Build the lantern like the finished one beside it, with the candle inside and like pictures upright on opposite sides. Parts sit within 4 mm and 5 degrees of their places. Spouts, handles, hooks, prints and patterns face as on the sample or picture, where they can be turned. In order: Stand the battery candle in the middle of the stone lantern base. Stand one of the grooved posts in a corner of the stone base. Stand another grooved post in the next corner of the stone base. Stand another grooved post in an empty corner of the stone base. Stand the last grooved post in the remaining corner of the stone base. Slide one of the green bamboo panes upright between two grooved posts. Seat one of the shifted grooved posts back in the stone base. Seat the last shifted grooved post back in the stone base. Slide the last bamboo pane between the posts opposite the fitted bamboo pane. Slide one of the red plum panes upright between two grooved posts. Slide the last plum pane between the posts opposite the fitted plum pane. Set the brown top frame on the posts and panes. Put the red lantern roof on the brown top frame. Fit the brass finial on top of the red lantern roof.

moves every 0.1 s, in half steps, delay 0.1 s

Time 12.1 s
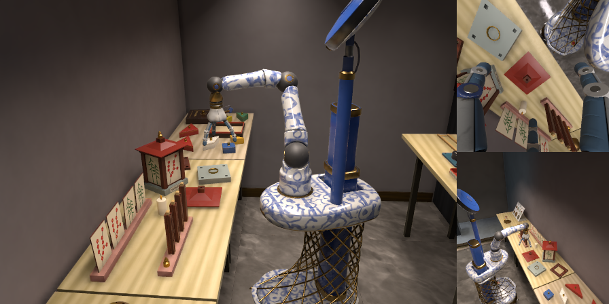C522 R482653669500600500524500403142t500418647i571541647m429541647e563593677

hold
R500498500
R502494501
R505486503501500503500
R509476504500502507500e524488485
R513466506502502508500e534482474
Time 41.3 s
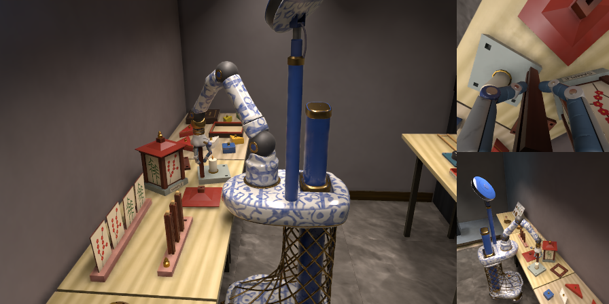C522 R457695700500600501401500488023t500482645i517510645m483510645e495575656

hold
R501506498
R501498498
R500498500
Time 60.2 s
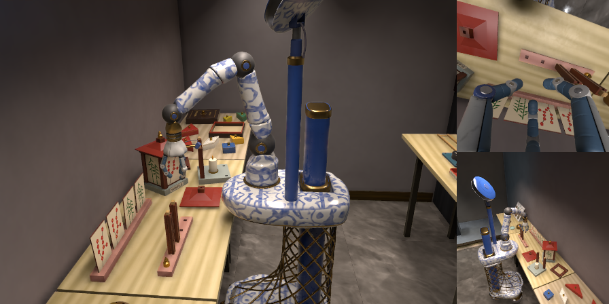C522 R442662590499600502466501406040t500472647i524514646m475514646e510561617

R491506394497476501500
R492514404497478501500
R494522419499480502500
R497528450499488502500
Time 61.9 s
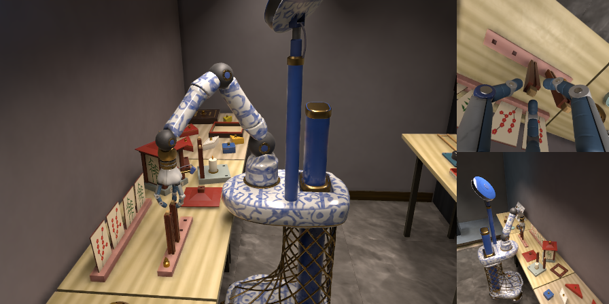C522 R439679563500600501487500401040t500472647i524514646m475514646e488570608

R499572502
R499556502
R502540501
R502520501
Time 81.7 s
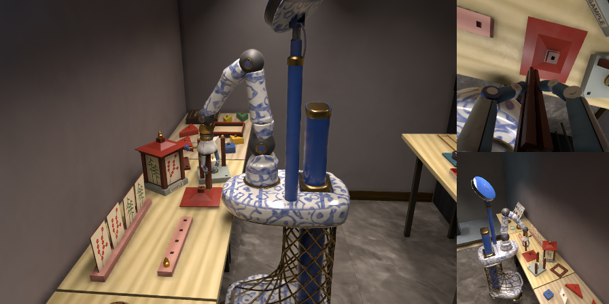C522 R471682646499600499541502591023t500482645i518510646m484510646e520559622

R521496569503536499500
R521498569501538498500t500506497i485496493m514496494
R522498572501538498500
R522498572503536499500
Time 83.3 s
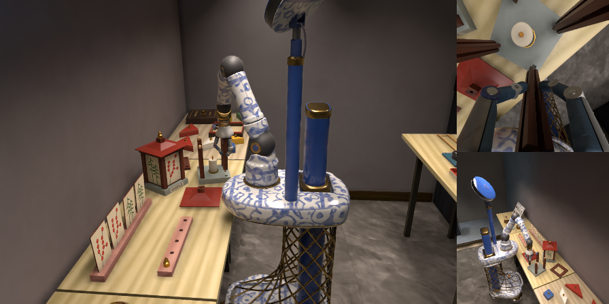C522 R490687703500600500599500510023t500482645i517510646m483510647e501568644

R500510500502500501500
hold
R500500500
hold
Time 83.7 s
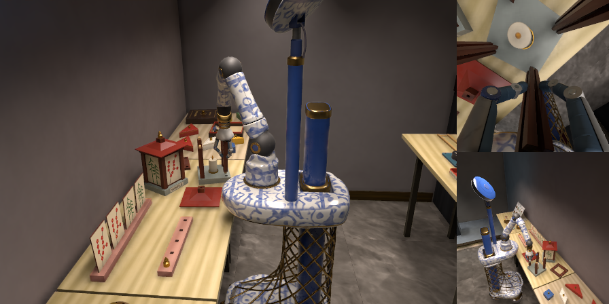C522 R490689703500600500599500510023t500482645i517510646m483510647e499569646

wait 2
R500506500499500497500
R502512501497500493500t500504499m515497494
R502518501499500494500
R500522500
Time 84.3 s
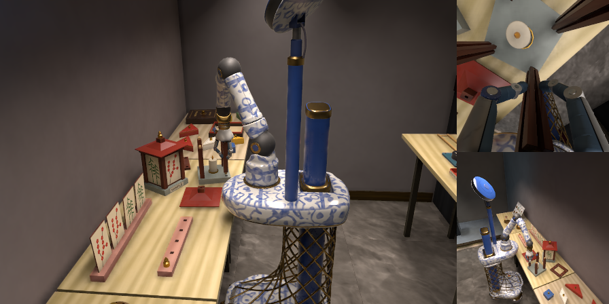C522 R490691703502600500599498510023t500482645i517510646m483510647e497570647

R501524498
R501524498
R500526500t500504498
R500530500m514497494
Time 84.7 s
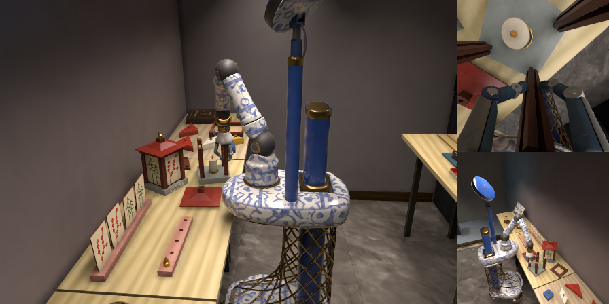C522 R490695703503600500599497510022t500482646i517510646m484510646e495572649

Ri485496494
Rt500507497i488493495m512493494
R500506500
R498498499
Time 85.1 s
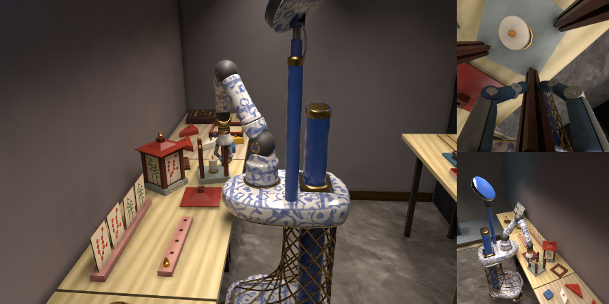C522 R490697703503600500599497510022t500482645i517509645m483509646e494573650

R498496499
R500498500
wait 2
Rt500505498i491496496m510495496
Rt500502499i497498499m503498499
Rt500499500i501500500m499500500
Rt500499500i501501500m499501500
Rt500498500i501501500m499501500
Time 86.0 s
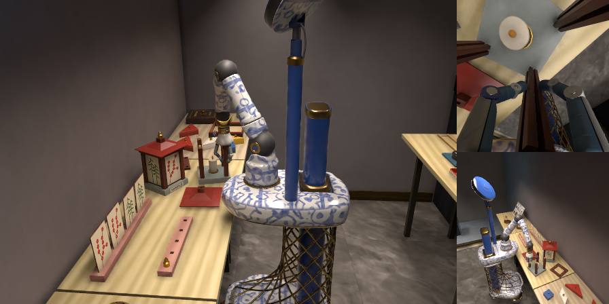C522 R490696703503600500599497510026t500480646i519510646m481509647e494573650

Rt500498500i502501500m498501500
Rt500496500i503502500m497502500
Rt500497500
Rt500497500m497502500
Rt500498500i501501500
Rt500498501i501501500m499502500
hold
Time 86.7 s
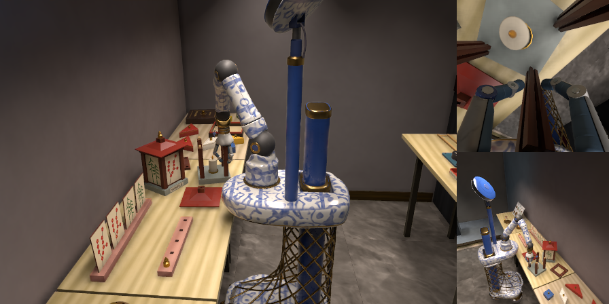C522 R490696703503600500599497510035t500475646i522512646m477512647e494573650

hold
R500476500i500501500
R500448500
R498420499
R498404499498498499500
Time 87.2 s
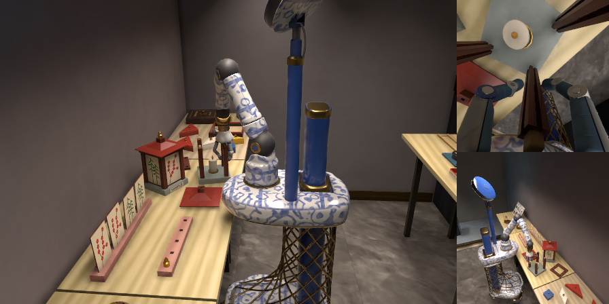C522 R490691703503600500599497510037t500474647i523513646m477513647e497570647

R493402493498494499500
R486412486498488499500
R475440476498476499500
R464468467498466499500
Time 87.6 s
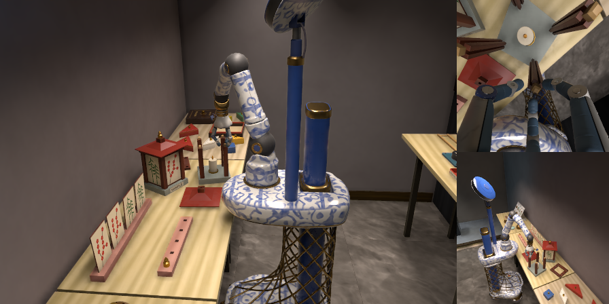C522 R488671702503600500599497515037t500474647i523513646m477513647e506564636

R459486464499462502500
R460492462499462502500
R460494459497462501500
R460496459498462499500
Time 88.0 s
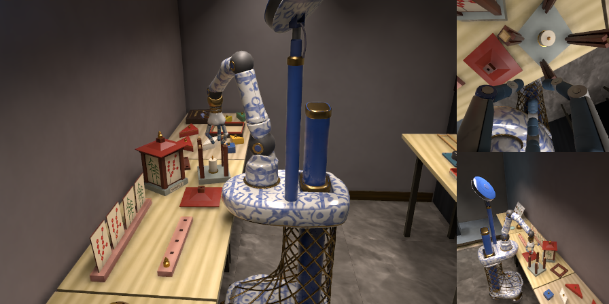C522 R480666694503600500591498540037t500474647i523513646m477513647e511562632

R462498460500462500500
R460500462499464502500
R462500463497464501500
R460502462497462501500
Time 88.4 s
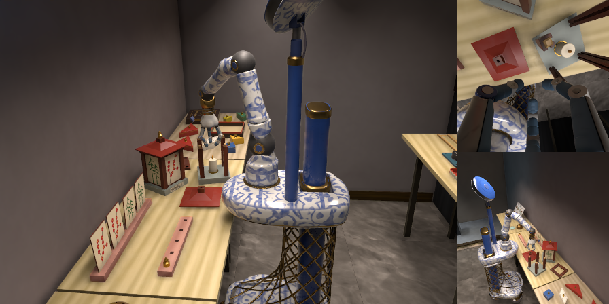C522 R471666686503600500577498564037t500474647i523513646m477513647e511561629

R460502462499462502500
R462502460499462502500
R462502460499462502500
R460502462499462502500
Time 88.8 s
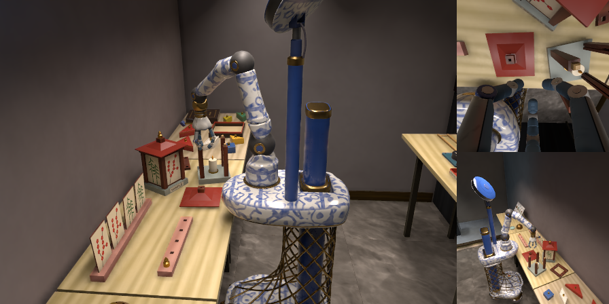C522 R463666677503600500555498583037t500474647i523513646m477513647e510561628

R460502462499464502500
R460502462499464502500
R459502464499462502500
R459502464499462502500
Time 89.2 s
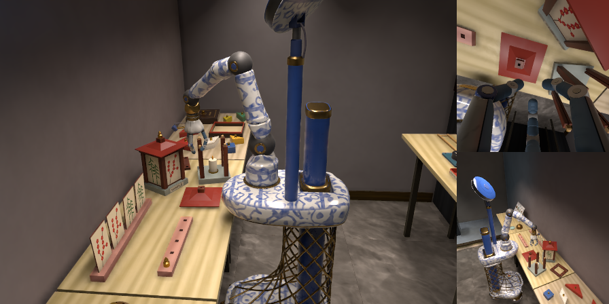C522 R454667669502600500530499596037t500474647i523513646m477513647e508562626

R459502464499462502500
R458502465500462500500
R460502466500464500500
R458502465497464501500
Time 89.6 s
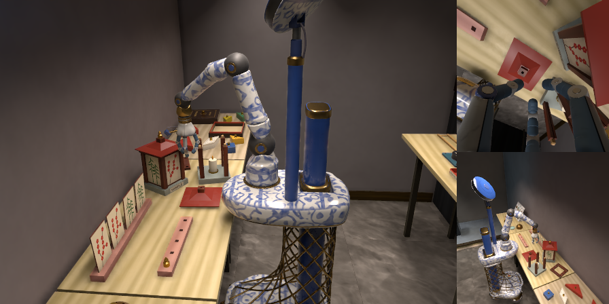C522 R445667661501600501501499600037t500474647i523513646m477513647e504563625

R458500465497464501500
R457502467499462502500t500503500i498499500m503498500
R456502469499462502500t500503499i498498499m503498499
R458502470499462502500t500506498i493496498m508496497
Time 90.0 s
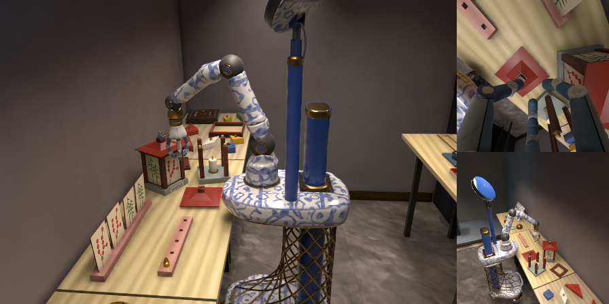C522 R436667654501600500473500596036t500474647i522513646m478513647e499564625

R455502470499462502500t500501500i499500500m501499500
R455502470502464501500t500503499i497498499m504498499
R454502472502464501500t500498501i501501501m498501501
R453502474499462502500m498501501
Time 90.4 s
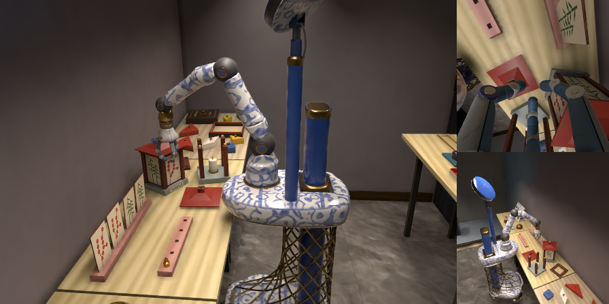C522 R426668647501600501447500585027t500478646i519511645m482510646e493567624

R452502475499462502500
R453502476499462502500
R452502478499462502500
R448502480499462502500
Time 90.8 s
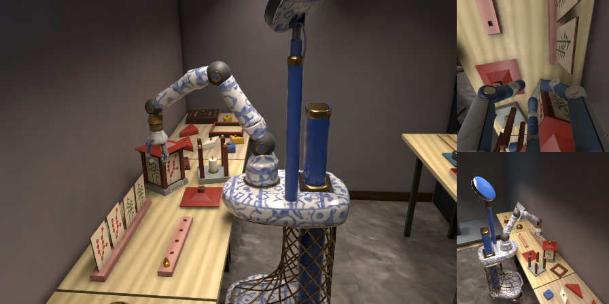C522 R415668642501600501425500566030t500477646i519511646m480511647e486570624

R448504480500464500500
R449506479500464500500
R448508480501462503500
R450510481501462503500
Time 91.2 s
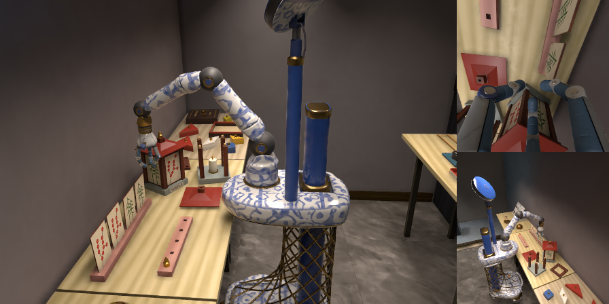C522 R404669637501600500410501543030t500477647i519511646m480511647e478576625

R451516480499464502500
R456524483499468502500
R471530490499480502500
R486532496502490501500
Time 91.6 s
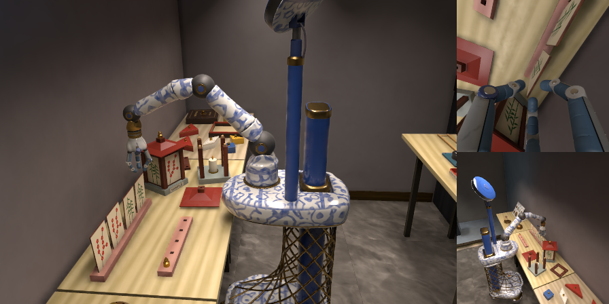C522 R393673633500600500401500517030t500477647i519511646m480511647e470583625

R497522498
R500512500
R500504500
hold
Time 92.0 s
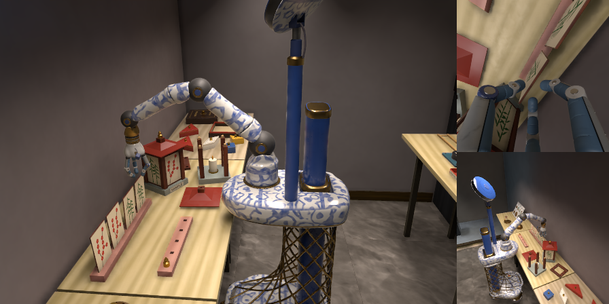C522 R392678632500600501401500512030t500477647i519511646m480511647e467586625

hold
hold
hold
R500518500497500501500
R500538500
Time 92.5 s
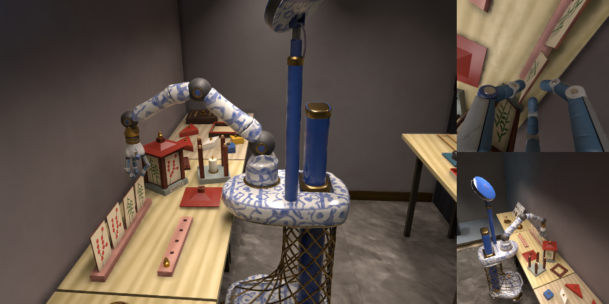C522 R392678632500600501401500513030t500477647i519511646m480511647e467586625

R500542500
R500536500
R500520500
hold
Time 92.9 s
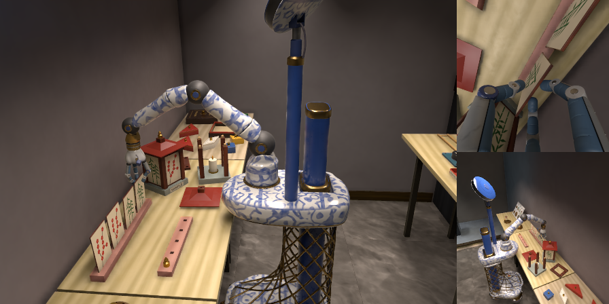C522 R391686632500600500401500513030t500477647i519511646m480511647e465589626

hold
Rt500503500i499499500m502499500
Rt500505500i497498500m504498500
Rt500505500
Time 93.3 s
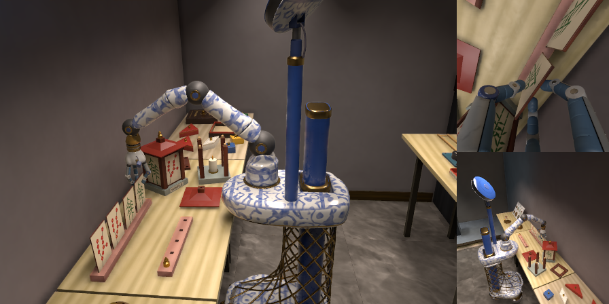C522 R391687632499600500401499513028t500478647i519511646m481511647e465589626

Rt500505500i497498500m504497500
Rt500505500i497498500m504497500
Rt500505500i497498500m504497500
Rt500505500i496498500m505498500
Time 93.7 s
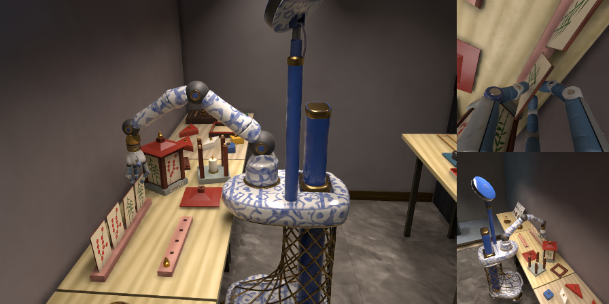C522 R391687632499600500401499513017t500485647i515509646m486508647e465589626

Rt500505500i496498500m505498500
Rt500505500i496498500m505498500
Rt500501500m501499500
Rt500499499i496497500
Rt500499499i496497500
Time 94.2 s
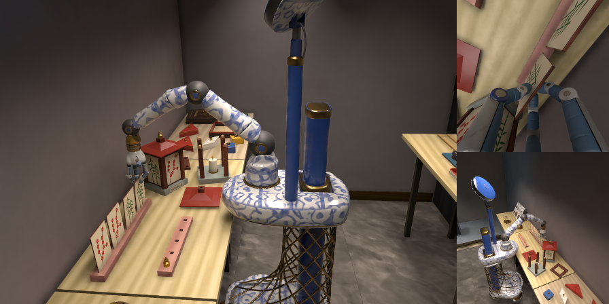C522 R391687632499600500401499513008t500489647i511507647m490507648e465589626

Ri496497500
Ri499499499m502499499
Rt500512494i486491491m516491491
Rt500523486i474484478m528483478
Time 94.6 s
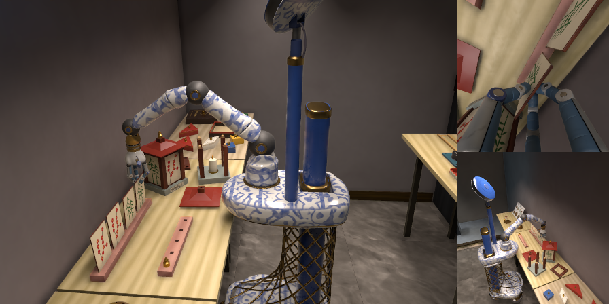C522 R391687632499600500401499513007t500487647i508505647m490506647e465589626

Rt500530479i467480468m533480468
Ri469481469m531481468
Ri468481468m531481469
hold
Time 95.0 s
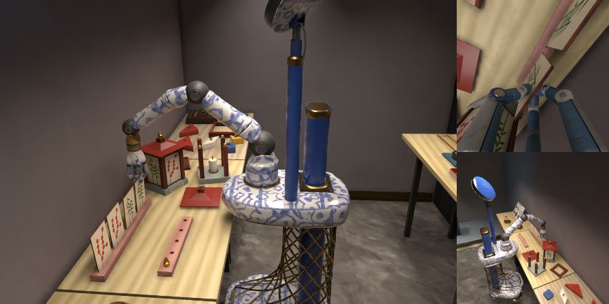C522 R391687632499600500401499513000t500490645i505504645m495504645e465589626

hold
R502480501
R502456501
R500436500
R500424500
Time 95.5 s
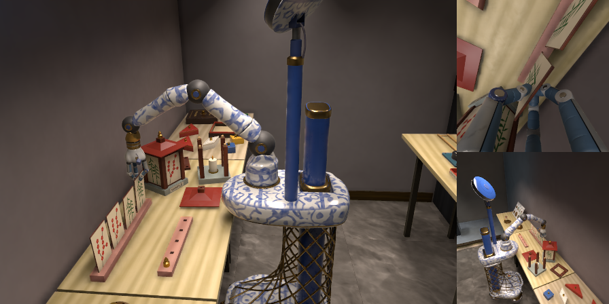C522 R392683633499600500401499513000t500490645i505504645m495505645e466587626

R501410498t500527481
R501396498
R502390501
R503390507499502497500
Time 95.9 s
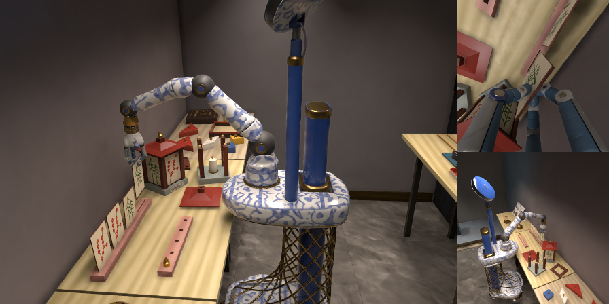C522 R392663632499600500401499513000t500491645i505504645m495505645e471582625

R514396519499506497500
R526404534500512500500
R540416553500520500500
R551432567500526500500
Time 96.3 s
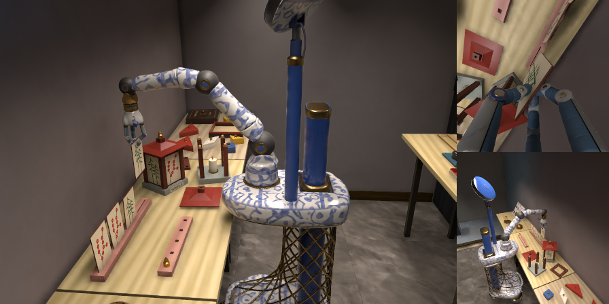C522 R395641636499600500402499517000t500491645i505504645m495505645e476578626

R557450576498528499500
R561464581499530497500
R565476586501532498500
R567484587500534500500
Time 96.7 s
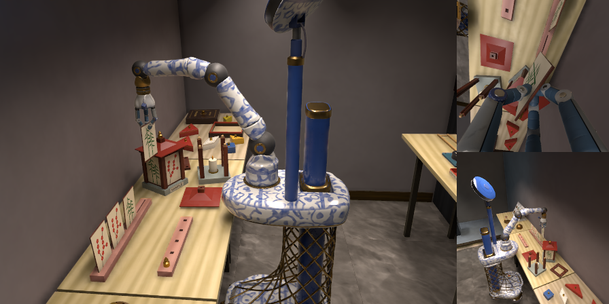C522 R407629652499600499407500537000t500491645i505504645m495505645e485572630

R568488586500534500500
R567488587501534498500
R565488586501532498500
R565488586500532500500
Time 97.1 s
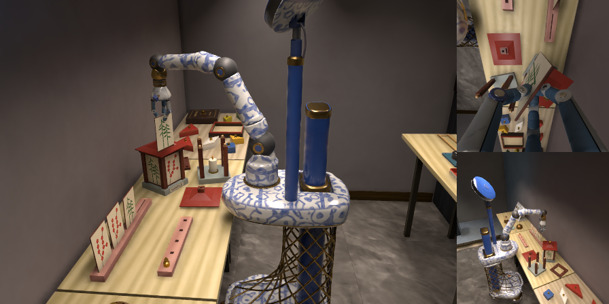C522 R422626671499600499420499560000t500491645i505504645m495505645e494567633

R567488587500532500500
R567488587499532497500
R566488589499532497500
R564488588500534500500
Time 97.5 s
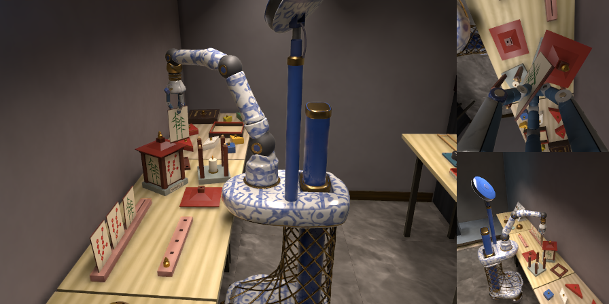C522 R437623690499600499436500577000t500491645i505504645m495505645e499566637

R567488587500534500500
R567488587501532498500
R565492586501532498500
R565498586501532498500
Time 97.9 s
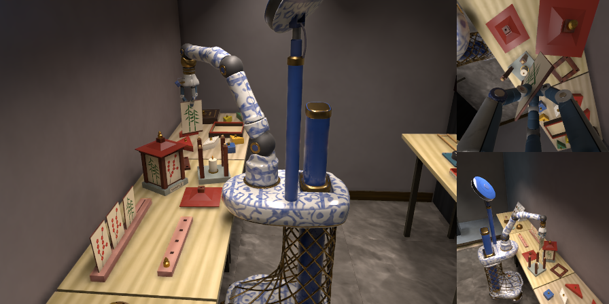C522 R451621709499600499458501591000t500491645i505504645m495505645e500568644

R565506583500532500500
R559516577502530501500
R550532566501524498500
R537546549501518498500
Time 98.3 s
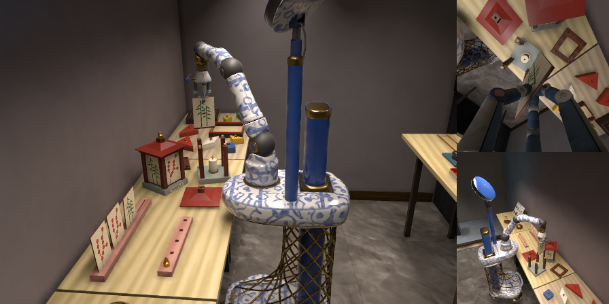C522 R465622726498600499480501598000t500491645i505504645m495505645e500572654

R520550528500510500500
R508542510502504501500
R502526501
R500512500
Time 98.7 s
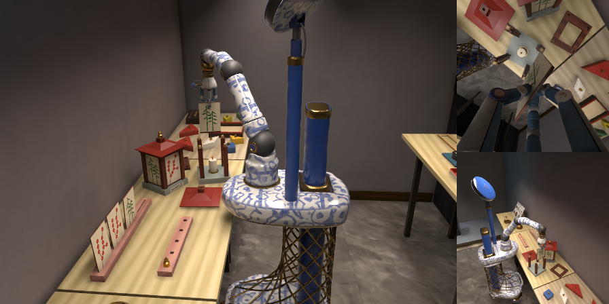C522 R471632734498600499489501599000t500491645i505504645m495505645e500574658

R500504500
hold
hold
hold
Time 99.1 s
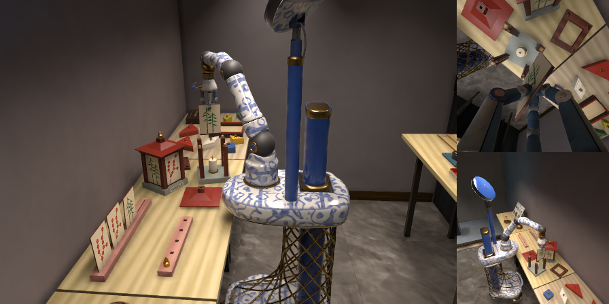C522 R471634734498600499489500599000t500491645i505504645m495505645e500574658

hold
R498508499499502497500
R499516497
R498520499
R500518500
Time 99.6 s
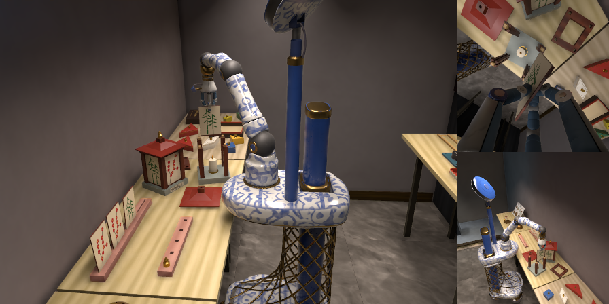C522 R471636733500600499490501599000t500491645i505504645m495505645e500574658

R501520498
R500520500
R500520500
R500522500
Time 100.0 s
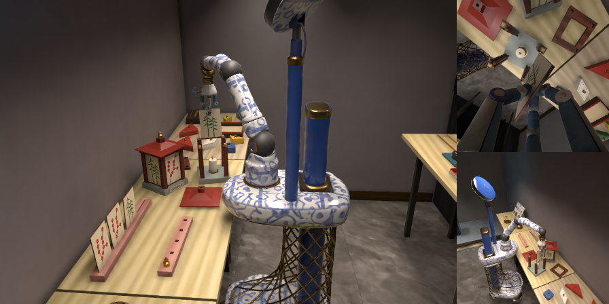C522 R471640733500600499490501599000t500491645i505504645m495505645e499574658

R500516500
hold
hold
hold
R504496501
